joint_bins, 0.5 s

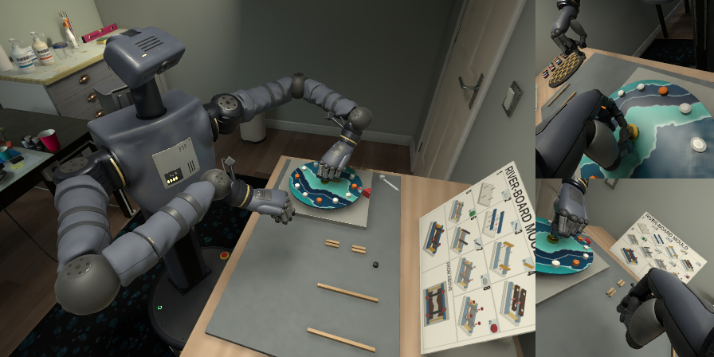R joints 94 21 -92 125 43 -60 75, 431 110 132, 15 26 -95, 68 67 29, 0, tips 21 44 80, 17 47 124, 6 44 74, -10 40 66, -22 39 60. L joints 63 87 -64 103 128 -83 -75, 384 375 76, -10 -5 -99, -1 100 -5, 0, tips 18 -39 105, 19 -53 107, 7 -44 67, -10 -40 60, -21 -40 54. Torso joints 637. Base. Camera 816 -304 742, -56 53 -64, 72 69 -5

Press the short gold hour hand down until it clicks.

128 127 128 126 129 129 127 0 128 128 128 128 128 128 128 128 128 128 128 128 128 128 128 122 126 125 124 126 134 121 1 129 126 127 129 130 127 128 128 127 128 127 128 127 126 126 128 128 128 128
